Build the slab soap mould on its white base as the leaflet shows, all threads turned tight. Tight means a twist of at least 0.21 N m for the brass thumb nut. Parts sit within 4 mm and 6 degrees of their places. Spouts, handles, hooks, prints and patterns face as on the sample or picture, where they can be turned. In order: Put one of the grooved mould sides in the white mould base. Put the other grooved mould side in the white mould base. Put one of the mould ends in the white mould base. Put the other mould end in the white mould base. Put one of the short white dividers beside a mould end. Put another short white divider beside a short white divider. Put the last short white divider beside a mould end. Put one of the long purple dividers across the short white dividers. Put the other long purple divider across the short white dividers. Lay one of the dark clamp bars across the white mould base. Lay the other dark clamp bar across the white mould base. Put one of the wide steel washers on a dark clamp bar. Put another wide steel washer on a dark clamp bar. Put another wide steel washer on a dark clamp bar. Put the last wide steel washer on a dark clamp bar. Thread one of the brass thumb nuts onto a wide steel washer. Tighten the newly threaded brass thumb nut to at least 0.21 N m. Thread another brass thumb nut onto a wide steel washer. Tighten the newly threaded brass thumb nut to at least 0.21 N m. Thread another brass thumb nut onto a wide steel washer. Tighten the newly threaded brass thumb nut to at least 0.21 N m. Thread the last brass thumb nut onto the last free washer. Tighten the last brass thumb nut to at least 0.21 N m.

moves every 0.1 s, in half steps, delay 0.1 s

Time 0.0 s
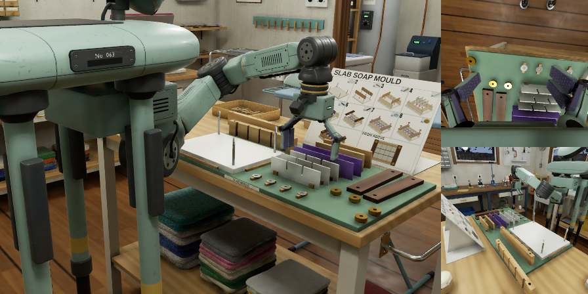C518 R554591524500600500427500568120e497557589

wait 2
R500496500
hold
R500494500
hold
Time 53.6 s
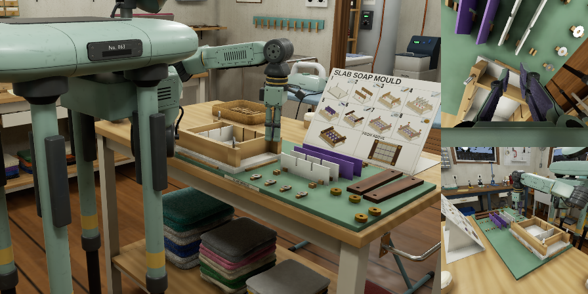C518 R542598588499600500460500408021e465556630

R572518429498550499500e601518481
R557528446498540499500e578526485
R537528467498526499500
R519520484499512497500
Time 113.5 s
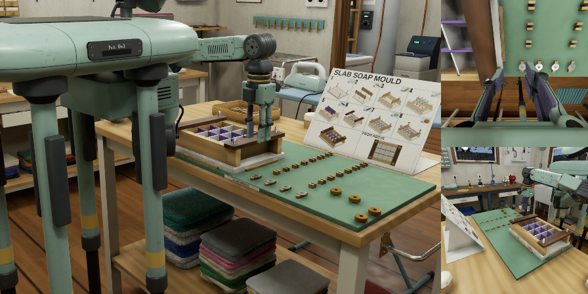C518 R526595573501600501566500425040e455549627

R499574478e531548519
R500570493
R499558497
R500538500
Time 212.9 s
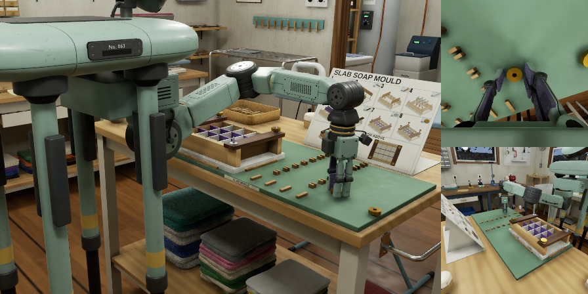C518 R576620539500600500526500403035e517561607

R500500500500502500500
hold
hold
R500494500
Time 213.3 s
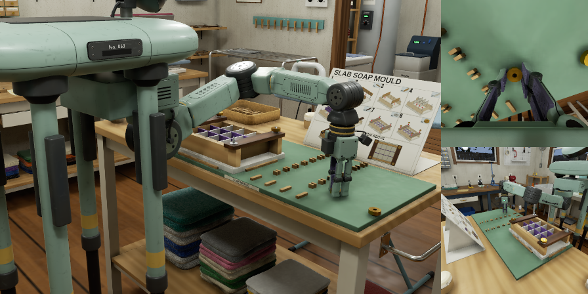C518 R576620539500600500525500403027e517561607

R496484502500498500500
R486462510500490500500
R474440524500480500500
R451420540500464500500
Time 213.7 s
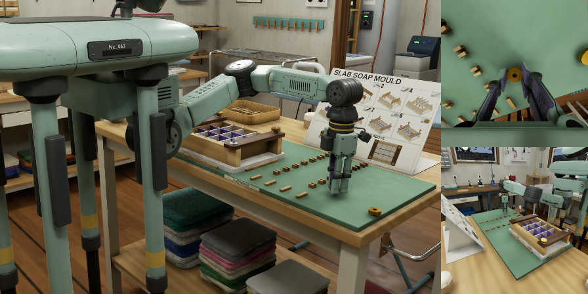C518 R575616540500600500527500404027e515559608

R430410560500450500500e423466544
R414412574499438502500e410482555
R406418583499430502500e393476551
R402436585501428503500
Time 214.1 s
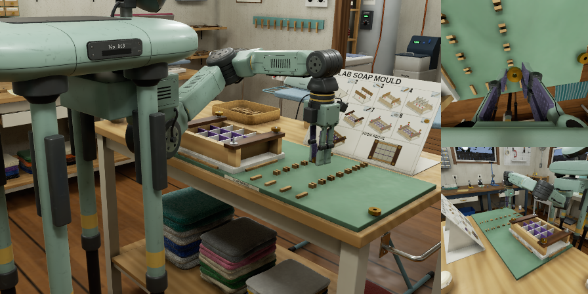C518 R562599551501600500556499417027e500552616

R399456583501428503500
R402478583500428504500
R402492585501428503500e360494524
R400500586499426502500
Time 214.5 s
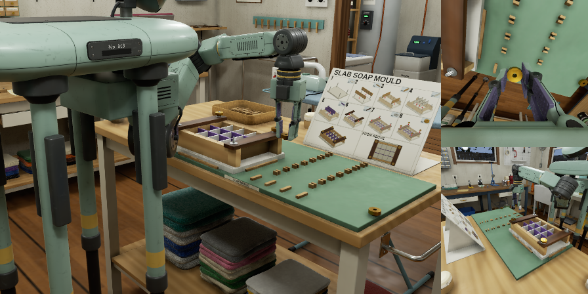C518 R543589568501600500589499455027e474546624

R401502584499426502500
R400500586499426502500
R400500586501426503500e356512481
R400500586501426503500
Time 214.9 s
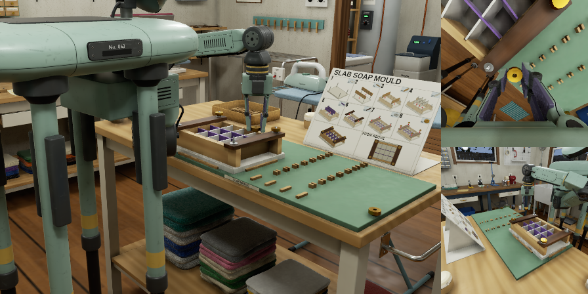C518 R525589583501600500600499498027e443547625

R401500587501428503500
R401500587500428500500
R400500586500426500500e381504431
R400500586500426500500e394500425
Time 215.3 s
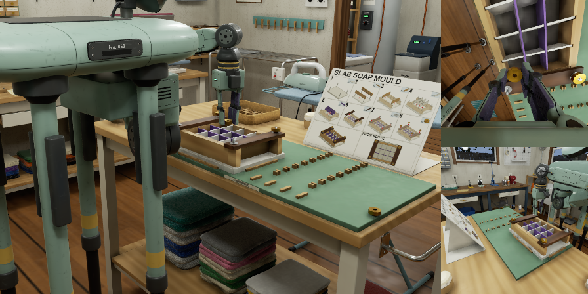C518 R503589603500600500585500553027e416550617

R400500586501426503500e409502427
R400500586501428503500
R404502582501430503500
R419502570502440501500
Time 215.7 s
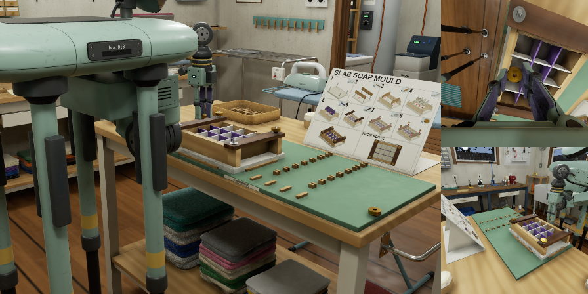C518 R483589620500600499548500588027e397551603

R435506556502452501500
R458512537502470501500
R480514521502484501500
R493510507
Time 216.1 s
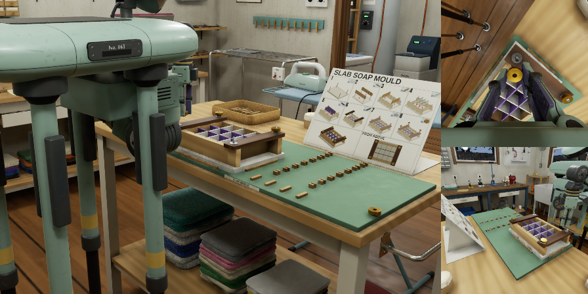C518 R469590631500600500516500599027e390551594

hold
hold
hold
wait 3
R497502501
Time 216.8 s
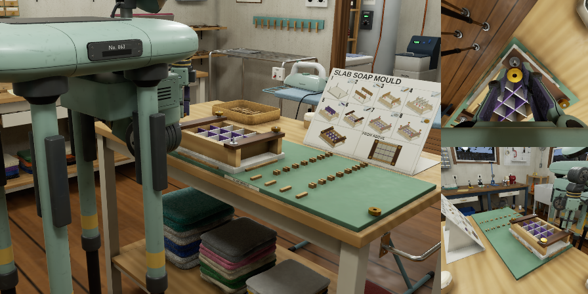C518 R468592632500600500513500599027e389552594

R494502501
R487502502
R485502502
R485502502
